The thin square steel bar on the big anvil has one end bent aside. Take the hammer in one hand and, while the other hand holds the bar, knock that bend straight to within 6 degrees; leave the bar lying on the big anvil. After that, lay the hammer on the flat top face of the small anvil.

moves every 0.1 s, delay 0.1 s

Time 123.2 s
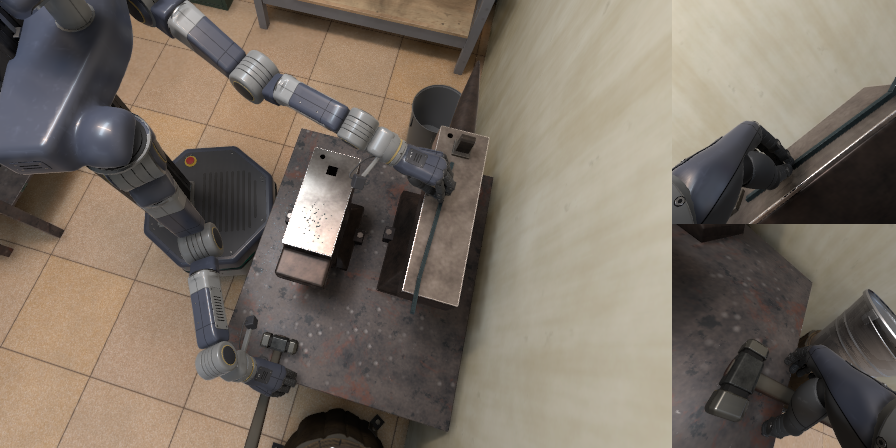C571 R458777243491600504592509462096t515494624i520611622m504600624r488600623l472597606e413739319 L556700335550584478424555535000t514456624i521448626m504448625r488454621l472451609e452687405

Rt500496499i501492504m500521495r500504499l500506497 Lt502497500i499504499
R499501501500500501500i501489505
Ri500493503m500498502 Lt502493498i499506498
Ri500493503m500484506
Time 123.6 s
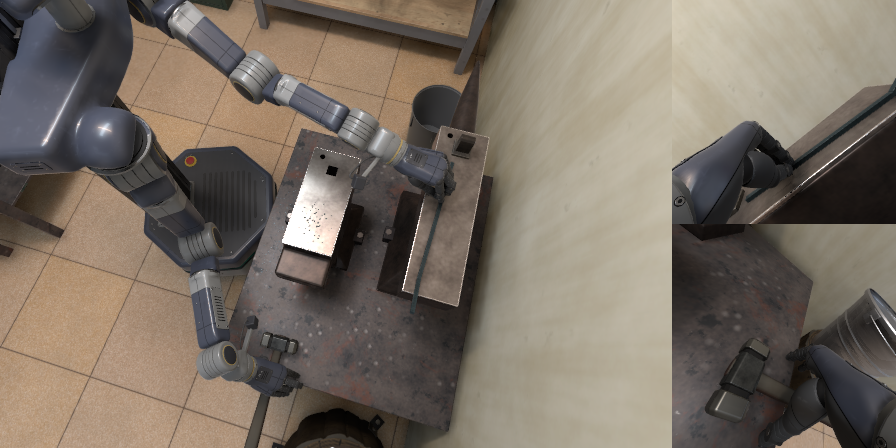C571 R458778243491600503592510462096t515488623i521611622m504627618r488607622l472604602e413739320 L556700335550584478424555535000t514457624i521448626m504448625r488454621l472451609e452687405

Ri500493503m500481506
Ri500493502m500484505
Rm500485504
Rm500487503
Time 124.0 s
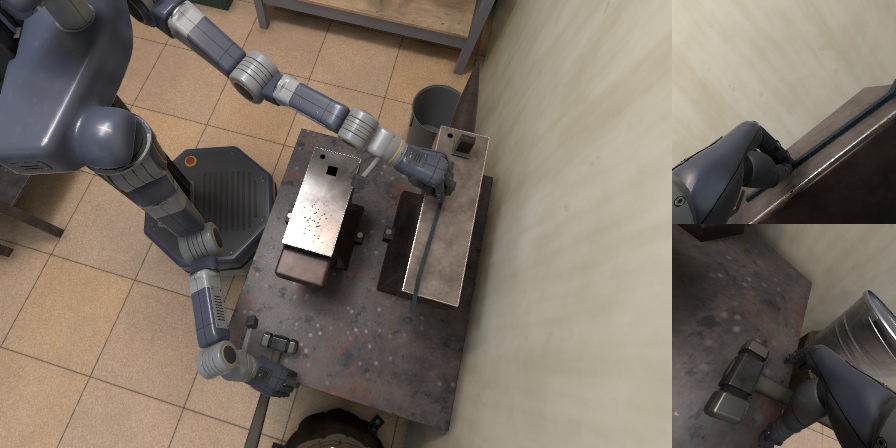C571 R458777243492600503592509462096t515488623i521603625m504613623r488607621l472605602e413739320 L556700335550584478424555535000t514456624i521448626m504448625r488454621l472451609e452687405

Ri500502500m500487503
Ri500504499m500488503
hold
hold
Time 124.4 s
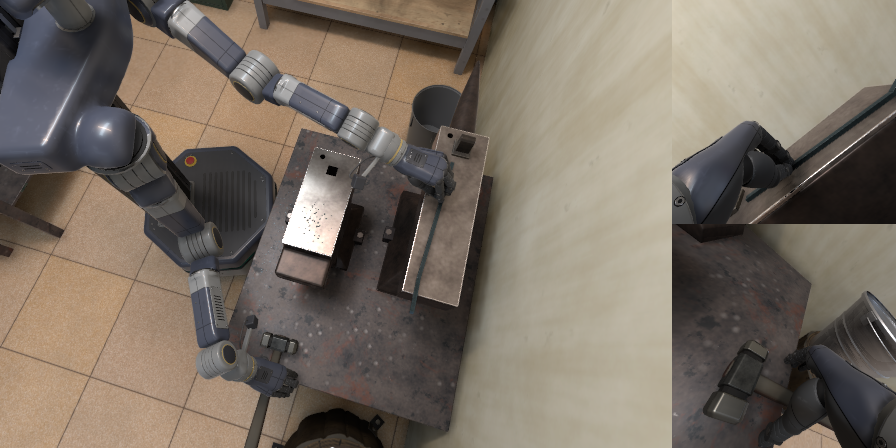C571 R458777243492600502592508462096t515488623i521605624m504606625r488607621l472605602e413739320 L556700335550584478424555535000t514456624i521448626m504448625r488454621l472451609e452687405

hold
hold
hold
Rm501494502
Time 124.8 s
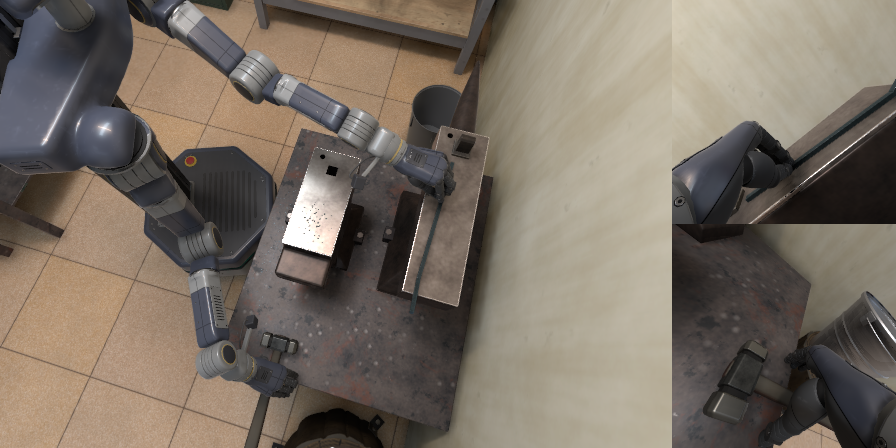C571 R458777243492600502592508462096t515488623i521606624m504604625r488607621l472605602e413739320 L556700335550584478424555535000t514456624i521448626m504448625r488454621l472451609e452687405

hold
hold
Rm500495501
hold
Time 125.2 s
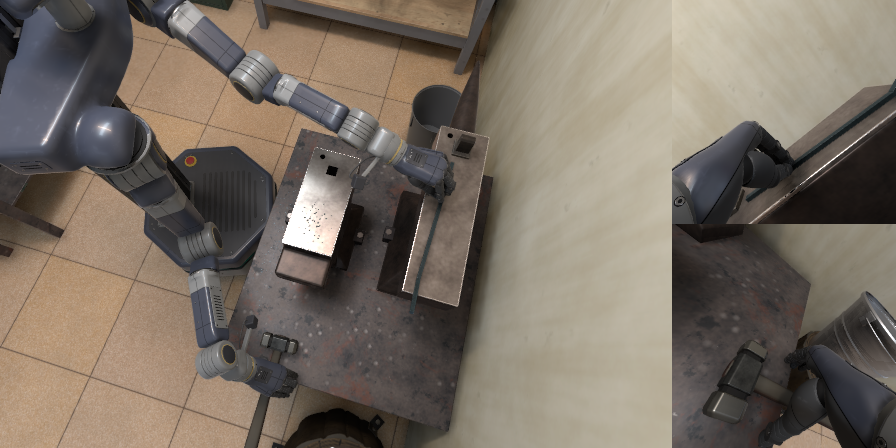C571 R458777243492600502592508462096t515488623i521606624m504605626r488607621l472605602e413739320 L556700335550584478424555535000t514456624i521448626m504448625r488454621l472451609e452687405

Rm500496501
hold
hold
Rm500497501
